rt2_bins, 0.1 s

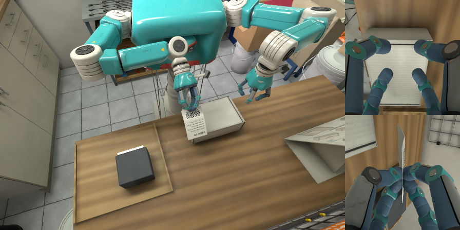R 501 -21 984, 79 13 -60, 53 -63 57, 1, tips 0 -6 122, 8 0 120, 0 8 121, -6 0 122. L 468 216 970, -1 1 -100, 58 81 0, 40, tips 0 27 123, 27 0 123, 0 -26 123, -26 0 123. Base. Camera 830 -116 1488, -53 4 -85, 13 99 -4

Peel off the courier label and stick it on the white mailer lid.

0 116 145 128 128 128 128 255 128 128 128 128 128 128 128 128 128 128 128 128 128 128 128 128 128 128 174 128 128 128 128 128 128 128 128 128 128 128 128 128 128 128
